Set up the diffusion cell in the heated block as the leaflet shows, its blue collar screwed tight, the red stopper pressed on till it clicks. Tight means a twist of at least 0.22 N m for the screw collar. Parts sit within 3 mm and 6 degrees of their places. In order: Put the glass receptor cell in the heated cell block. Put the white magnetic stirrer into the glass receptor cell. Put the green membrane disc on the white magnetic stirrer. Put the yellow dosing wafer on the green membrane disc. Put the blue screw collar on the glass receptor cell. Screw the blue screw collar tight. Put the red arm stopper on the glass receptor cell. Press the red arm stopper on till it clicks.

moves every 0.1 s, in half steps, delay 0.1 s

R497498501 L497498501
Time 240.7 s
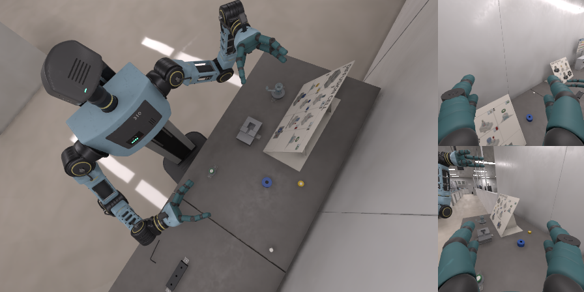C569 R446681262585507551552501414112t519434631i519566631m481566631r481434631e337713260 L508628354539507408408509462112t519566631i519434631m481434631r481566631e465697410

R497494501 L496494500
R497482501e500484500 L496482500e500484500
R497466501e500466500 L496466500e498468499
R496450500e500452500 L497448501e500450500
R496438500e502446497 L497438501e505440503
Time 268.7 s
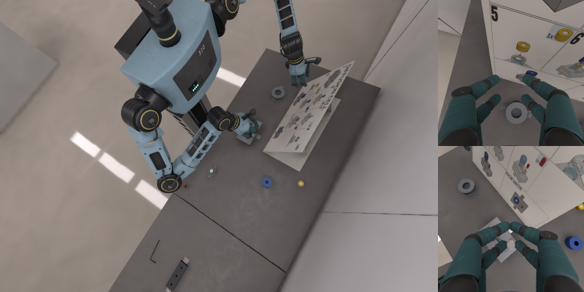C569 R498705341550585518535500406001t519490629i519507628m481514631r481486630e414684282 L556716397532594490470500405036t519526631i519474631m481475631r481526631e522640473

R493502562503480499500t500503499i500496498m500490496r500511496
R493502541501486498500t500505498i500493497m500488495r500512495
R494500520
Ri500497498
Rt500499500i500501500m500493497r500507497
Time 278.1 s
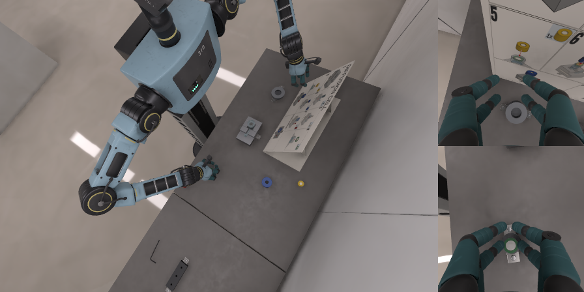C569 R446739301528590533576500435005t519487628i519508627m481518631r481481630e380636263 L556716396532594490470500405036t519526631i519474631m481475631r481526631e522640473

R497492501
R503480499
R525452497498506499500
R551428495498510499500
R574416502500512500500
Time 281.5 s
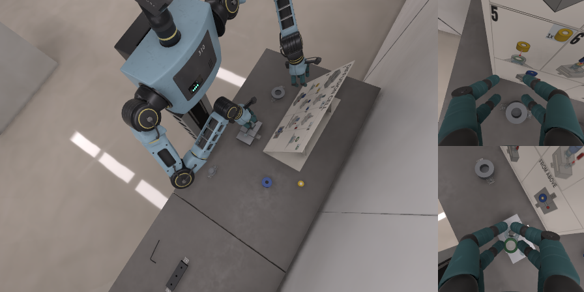C569 R496713352537591521549500413003t519488628i519507627m481518630r481481630e426686287 L556716397532594489470500405036t519526631i519474631m481475631r481526631e522640473

R510526504e500504507
R502520501
R498512499
R496508500
R496506500
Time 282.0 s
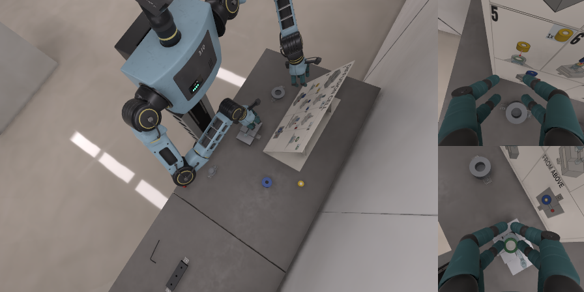C569 R499719353537591520549500413003t519488628i519507627m481518630r481481630e426687289 L556716397532594489470500405036t519526631i519474631m481475631r481526631e522640473

Ri500501500m500489496r500511496
Rt500497502i500505502m500493498r500507498
Rt500491503i500512504m500501500r500499500
R498500499502500501500t500488503i500517504m500507501r500494501
Rm500508500r500493500
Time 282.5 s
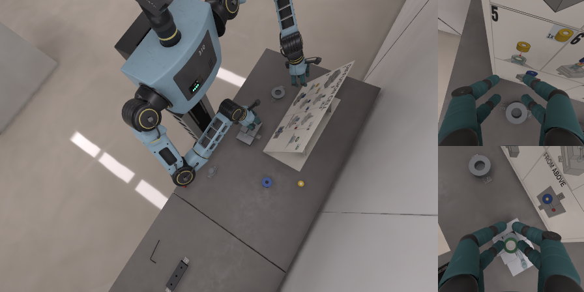C569 R499720353537591520549500413011t519484630i519511628m481518631r481481630e426687289 L556716397532594489470500405036t519526631i519474631m481475631r481526631e522640473

Rt500495500i500509501m500507500r500494500
Rm500503500r500497500
hold
R497496501
R497488501
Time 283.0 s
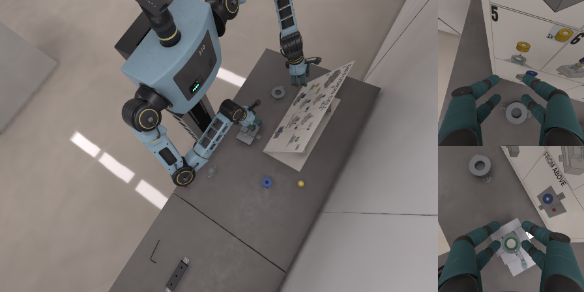C569 R499720353536591521549501413034t519475631i519525631m481526631r481474631e426687289 L556716397532594489470500405036t519526631i519474631m481475631r481526631e522640473

R497478498
R497466498
R498460499
R497462501
R497470501
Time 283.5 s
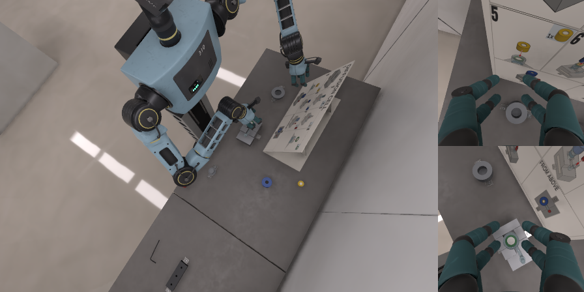C569 R499714353537591521549501413034t519475631i519525631m481526631r481474631e428686288 L556716397532594489470500405036t519526631i519474631m481475631r481526631e522640473

hold
R498492499
hold
hold
hold
R491502485498502499500t500497500i500503500m500502500r500498500
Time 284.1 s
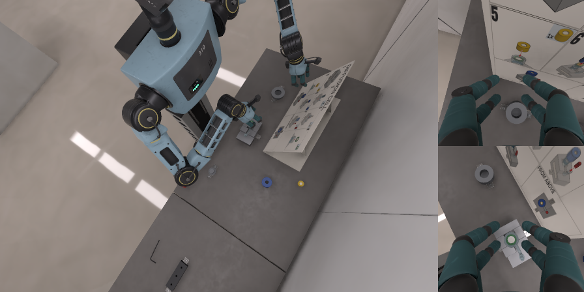C569 R499711353536591521549501413034t519475631i519525631m481526631r481474631e429686288 L556716397532594489470500405036t519526631i519474631m481475631r481526631e522640473

R483504463499506497500
R471510430501512498500i500502500e434484458
R465514402501516498500e411472446
R465518383501520498500e402458438
R471520377500520496500e407448438
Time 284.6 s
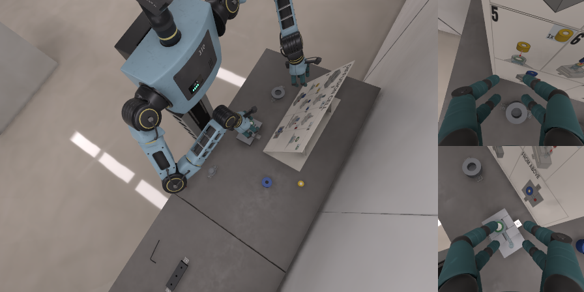C569 R494713340539590519542501409039t519472631i519528631m481527631r481472631e419683282 L556716397532594489469499405036t519526631i519474631m481475631r481526631e522639473

R481522377500520496500e417442445
R490522378499520497500
R503524376499520497500
R514526378499520497500
R529526381500520496500
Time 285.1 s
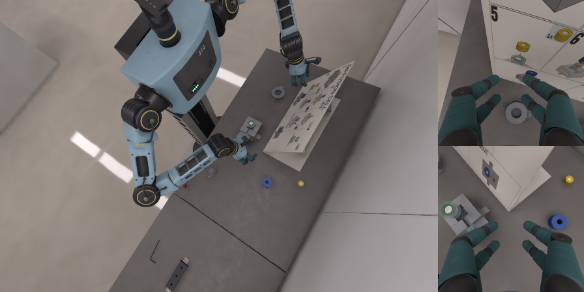C569 R492718312544589513527500404039t519472631i519528631m481528631r481472631e401670270 L556716396532594489470500405036t519526631i519474631m481475631r481526631e522640473

R543526388500522496500
R561526397500522496500
R575526408498520496500
R590526422498520496500
R602524437498520496500
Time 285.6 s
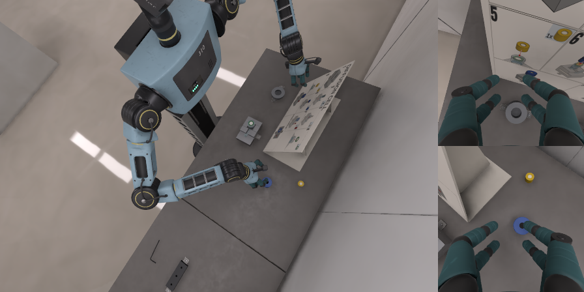C569 R505725287547588506512500401039t519472631i519528631m481528631r481472631e403668267 L556716396532594489470500405036t519526631i519474631m481475631r481526631e522640473

R612522455499522494500
R618518471499522494500
R621516489498520496500
R620514501498520496500
R607510511498518496500
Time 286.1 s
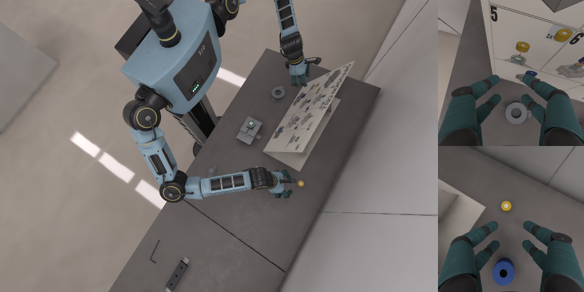C569 R531730278550587499496501400039t519472631i519528631m481528631r481472631e425675273 L556716396532594490470500405036t519526631i519474631m481475631r481526631e522640473

R587506515498514496500
R561504515498510496500
R541502514498508496500
R522500510
hold
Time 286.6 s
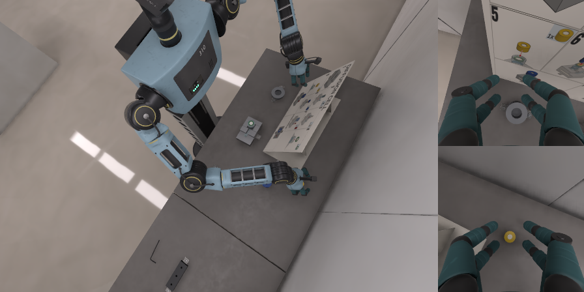C569 R548732280551586493486500401039t519472631i519528631m481528631r481472631e443676282 L556716397532594489470500405036t519526631i519474631m481475631r481526631e522639473

hold
hold
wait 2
R501512498
R506526499
R506534499
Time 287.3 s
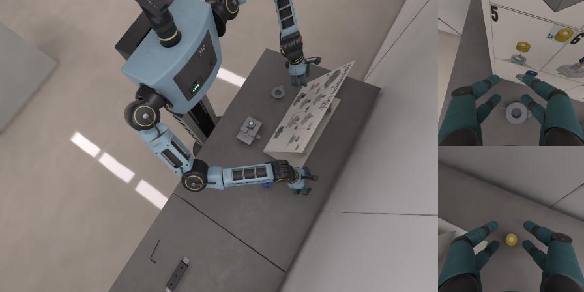C569 R549732281551585492486500401039t519472631i519528631m481528631r481472631e444676283 L556716397532594489470500405036t519526631i519474631m481475631r481526631e522639473

R503534499
R500528500500500500500
R498522499
R498514499
R497508501
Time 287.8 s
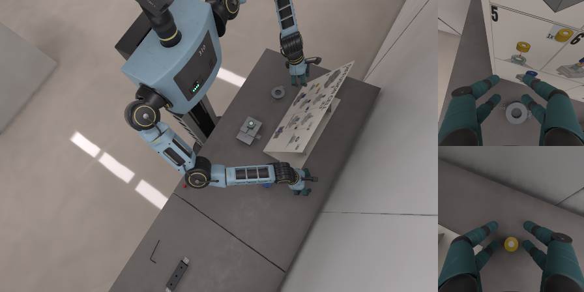C569 R550739280551586493486500401039t519472631i519528631m481528631r481472631e447676286 L556716397532594489470500405036t519526631i519474631m481475631r481526631e522639473

R497504501
hold
hold
Rt500506500i500494500m500494500r500506500
Rt500501500i500498500m500498500r500502500
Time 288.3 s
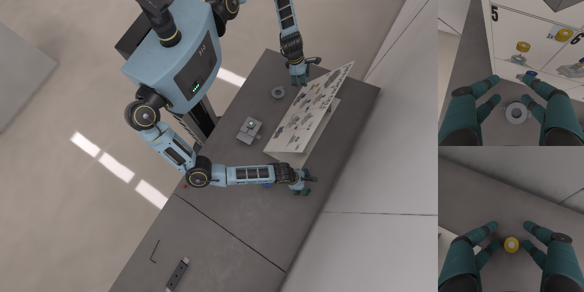C569 R550741280551586493486500401039t519472631i519527631m481528631r481472631e447676286 L556716397532594489470500405036t519526631i519474631m481475631r481526631e522639473

Rt500504500i500493499m500493499r500507499
Rt500505500i500495500m500495500r500504500
Rt500505500r500504500
Rt500505500i500496500m500496500r500504500
Rt500504500i500497500m500497500r500504500
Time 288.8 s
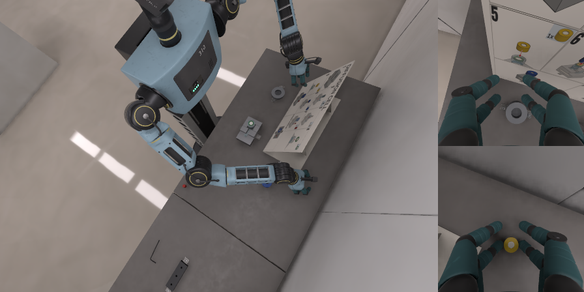C569 R550741280551586493486500401025t519479631i519520631m481520631r481479631e447676286 L556716397532594489470500405036t519526631i519474631m481475631r481526631e522639473

Rt500503499i500496499m500495499r500504499
Rt500504498i500492497m500491497r500508497
Rt500506498i500489496m500487496r500512496
Rt500505498m500488496
Rt500503499
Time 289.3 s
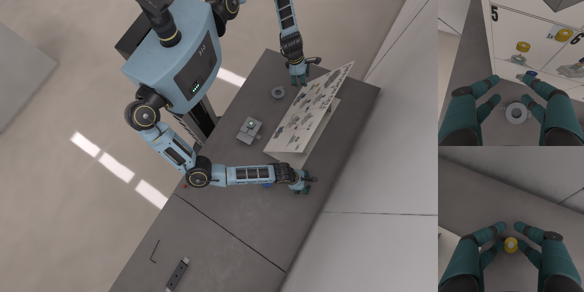C569 R550741280551586492486500401008t519486629i519511628m481518631r481481630e447676286 L556716397532594489470500405036t519526631i519474631m481475631r481526631e522639473

Ri500498500
Rt500495503i500509504m500499501r500501501
Ri500510504r500502501
hold
R497498498
R497492498m500497499r500504500
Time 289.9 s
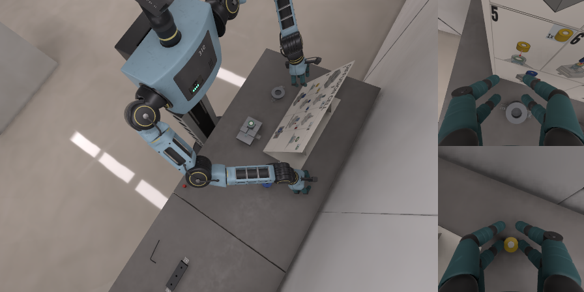C569 R550741280551586492486500401016t519483631i519516630m481519632r481481632e447676286 L556716397532594489470500405036t519526631i519474631m481475631r481526631e522639473

R492486497500498500500
R461476494500492500500r500504499e459508479
R424470489500486500500m500496499r500504499
R396466493500480500500m500496498r500505498
R386464503500478500500m500495498
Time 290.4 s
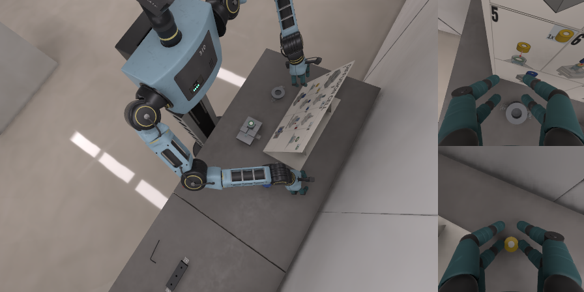C569 R544737280551586494489500401018t519483631i519517631m481519632r481481632e440677282 L557716397532594489469499405036t519526631i519474631m481475631r481526631e522639473

R387462521502476501500
R391460533502476501500m500494498r500505498
R397460543502476501500
R399460550501476503500m500494498
R403460559501476503500r500506498
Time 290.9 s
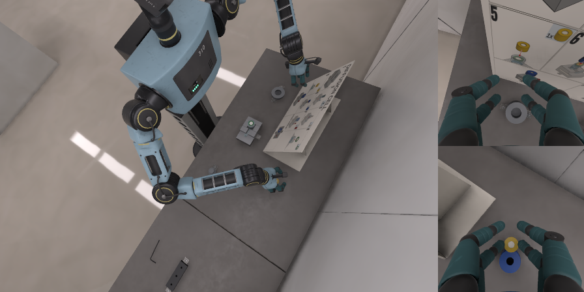C569 R520728284552585503507499400018t519483631i519517631m481519631r481481631e416674271 L556716396532594489470500405036t519526631i519474631m481475631r481526631e522639473

R409460565502476501500m500493498
R415460574502478501500
R420462582502478501500
R429464590502476501500r500507498
R435464594502476501500m500492498
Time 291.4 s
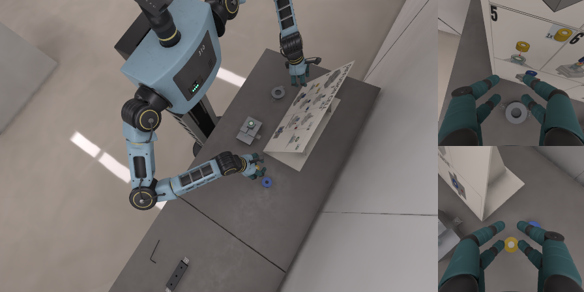C569 R500719299551585511524499403018t519483631i519517631m481519631r481481631e400666267 L556716396532594489470500405036t519526631i519474631m481475631r481526631e522639473

R445466600502476501500
R457468605502476501500
R471474612502476501500m500492498
R483476615502478501500r500508498e545560538
R500482616502478501500m500491498e561570549
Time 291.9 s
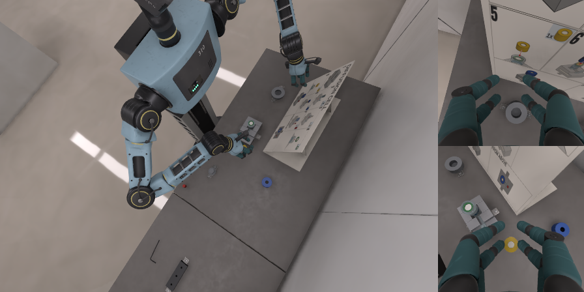C569 R489712322547586521541499409018t519483631i519517631m481519631r481481631e399668268 L556716396532594490470500405036t519526631i519474631m481475631r481526631e522640473

R513486613502478501500r500508497
R523492598500480500500m500491497
R523494579500484500500r500509497
R519498555500488500500
R512498536500492500500m500491497
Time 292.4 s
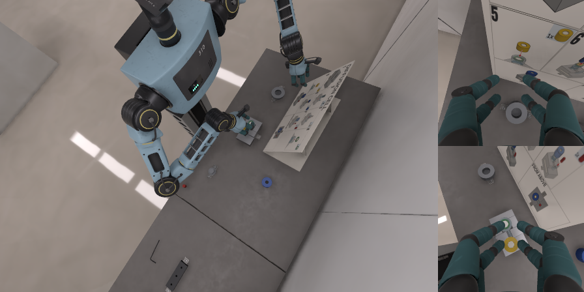C569 R492709346543586528555500416018t519483631i519517631m481518632r481481631e415682279 L556716397532594490470500405036t519526631i519474631m481475631r481526631e522640473

R507500519
hold
R499498502m500490496r500510497
hold
hold
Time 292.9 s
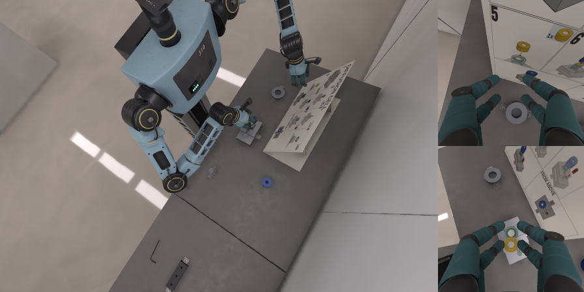C569 R494709351542586529557500418018t519483631i519517631m481518631r481482631e420684282 L556716397532594489470500405036t519526631i519474631m481475631r481526631e522640473

hold
R507516507503498499500r500511497
R516532512
R520540513
R515538510m500489497
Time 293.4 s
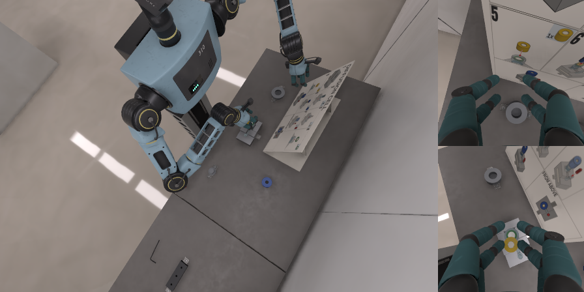C569 R495712352542586530558500419018t519483631i519517631m481518631r481482631e420684283 L556716397532594489470500405036t519526631i519474631m481475631r481526631e522640473

R506530506
R499524502r500511496
R497516501m500489496
R497512498r500512496
R498506499
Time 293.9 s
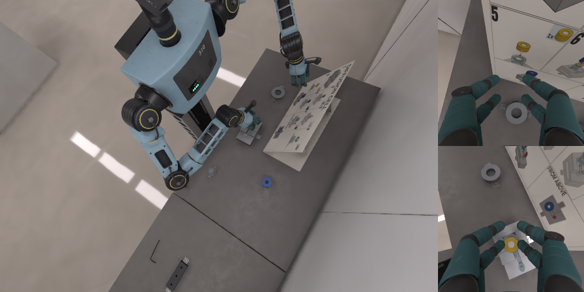C569 R498719353542586530558501419018t519483631i519517631m481518631r481482631e420685285 L556716397532594489470500405036t519526631i519474631m481475631r481526631e522640473

Rt500494500i500506500m500494497r500506497
R497500501t500492500i500508500m500498497r500502497
Rt500493500m500499497r500501498
Rm500500498r500500498
Rm500501499r500499499
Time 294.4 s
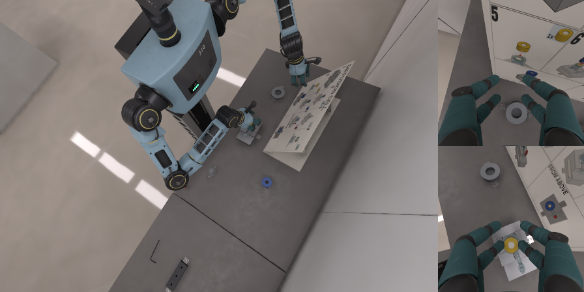C569 R498720353542586530558500419031t519476631i519523631m481519630r481481630e420685285 L556716397532594489470500405036t519526631i519474631m481475631r481526631e522640473

Rm500501500r500498500
Rm500502500r500497500
R498490499m500504501r500496501
R498480499m500504502r500496502
R498466499m500504502e506500502
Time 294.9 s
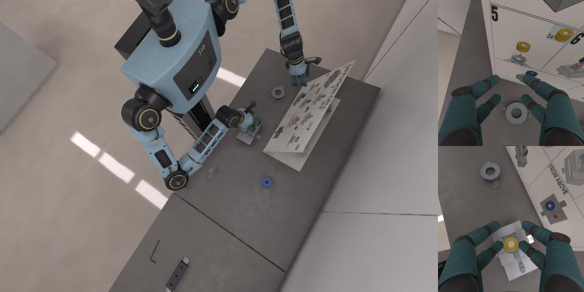C569 R498719353542586530558501419034t519475631i519525631m481522629r481478630e420685285 L556716397532594489470500405036t519526631i519474631m481475631r481526631e522640473

R497458498m500502501r500498501
R496460500
R497470501
hold
hold
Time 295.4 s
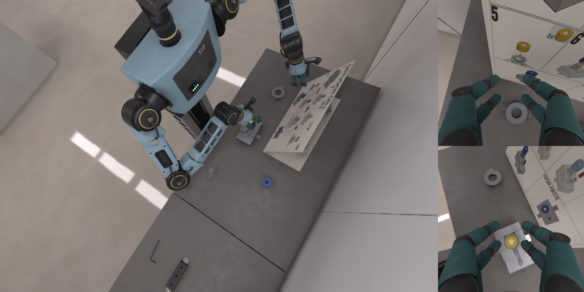C569 R498711353542586530558500419034t519475631i519525631m481525631r481475631e422685285 L556716397532594489470500405036t519526631i519474631m481475631r481526631e522639473

hold
hold
R492502483499504502500t500493500i500507500m500507500r500493500
R487508465497508505500
R482518436492512512500
R479526411489516517500r500497500
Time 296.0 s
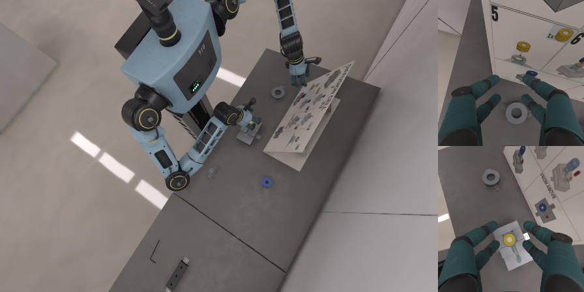C569 R497711351541586529556501417043t519470631i519529631m481529631r481471631e421684284 L556716397532594489470500405036t519526631i519474631m481475631r481526631e522639473

R482530394488520519500
R487532390487522520500i500501500m500501500r500499500e471476467
R494532390487522520500e478478474
R500534388489522521500e489480476
R507532388490522522500e500480478
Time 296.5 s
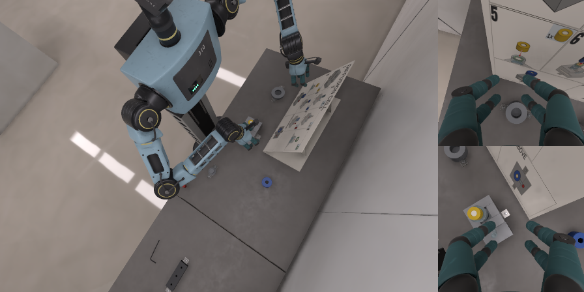C569 R494718328532593516544501410047t519468631i519532631m481532631r481468631e414679276 L556716396532594489470500405036t519526631i519474631m481475631r481526631e522639473

R514532388490522522500
R522532391490522522500
R528534392490522522500
R538532396493522522500
R544530402493520522500
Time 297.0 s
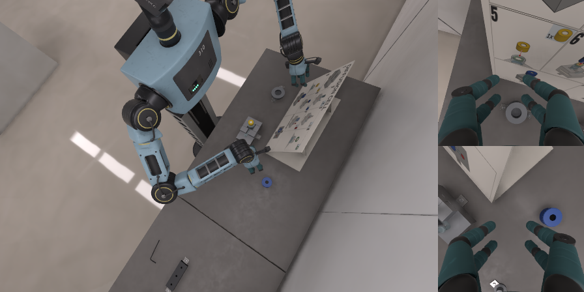C569 R498726302516599505527501404048t519468631i519532631m481532631r481468631e417675272 L556716396532594489470500405036t519526631i519474631m481475631r481526631e522639473

R545524418494518517500
R544520435495514516500
R535512456495510511500
R524508473496508507500
R513502487
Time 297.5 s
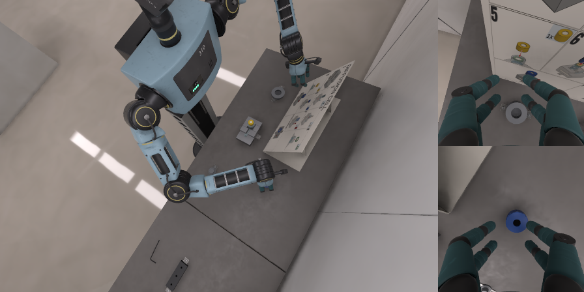C569 R507732285501600501515501401048t519468631i519532631m481532631r481468631e430673273 L556716396532594490470500405036t519526631i519474631m481475631r481526631e522639473

R505500496
hold
R498500499500500500500
hold
hold
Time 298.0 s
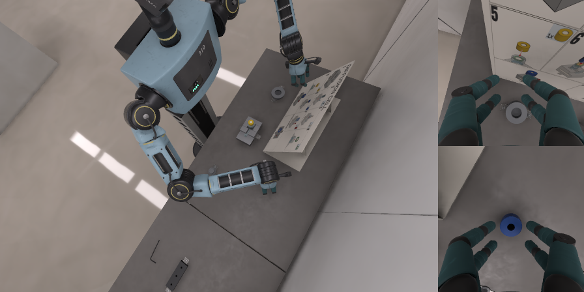C569 R509732283500600500513500401048t519468631i519532631m481532631r481468631e433673274 L556716397532594489470500405036t519526631i519474631m481475631r481526631e522639473

R499512502
R499526502
R499534502
R500534500e505514515
R500528500
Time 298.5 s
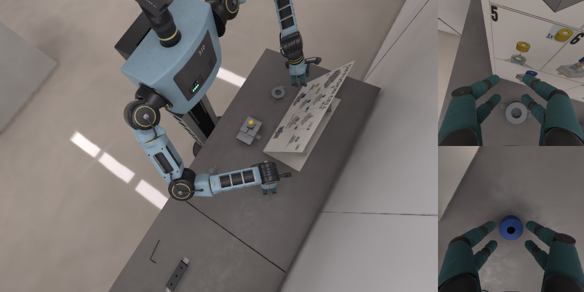C569 R509736283500600500513500401048t519468631i519532631m481532631r481468631e433674275 L556716397532594489470500405036t519526631i519474631m481475631r481526631e522639473

R498522499
R497514501
R497508501
R497504501
hold
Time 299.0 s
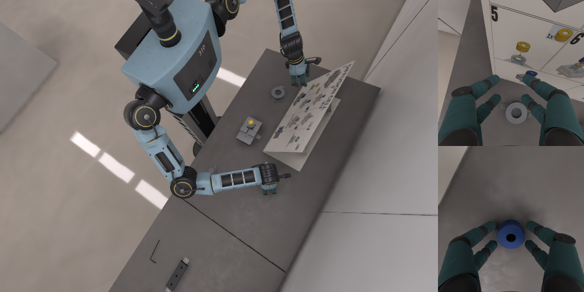C569 R510741283500600500513500401048t519468631i519532631m481532631r481468631e434676277 L556716397532594489470500405036t519526631i519474631m481475631r481526631e522639473

hold
Rt500506500i500494500m500494500r500506500
Rt500512500i500488500m500488500r500512500
Rt500512500i500488500m500488500r500512500
Rt500503499i500497499m500497499r500504499
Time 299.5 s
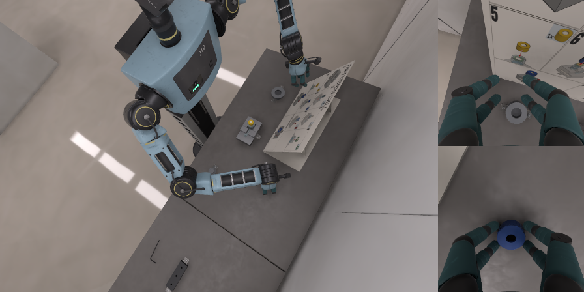C569 R510742283500600500513500401033t519476631i519525631m481525631r481475631e434676277 L556716397532594489470500405036t519526631i519474631m481475631r481526631e522639473

Rt500504498i500493498m500493498r500507498
Rt500508497i500488496m500487496r500512496
Rr500513496
hold
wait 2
R497492501
